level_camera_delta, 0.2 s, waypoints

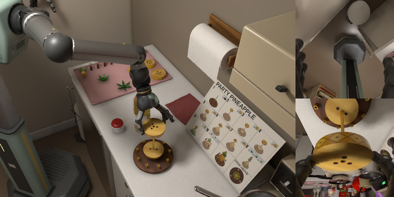R 28 898 803, 26 89 -39, 84 -1 54, 88, tips 0 -56 145, 23 78 145, 0 49 147, -23 79 145. L -647 805 1696, 0 100 0, 94 0 -33, 126, tips 0 76 145, 23 -74 147, 0 -74 147, -23 -74 147. Base. Camera 1113, 0 68 73, 100 0 0

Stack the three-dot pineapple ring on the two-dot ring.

R500507501500500500485t500521500i500501500m500470496r500501499 L500500500500500500500 B500500500
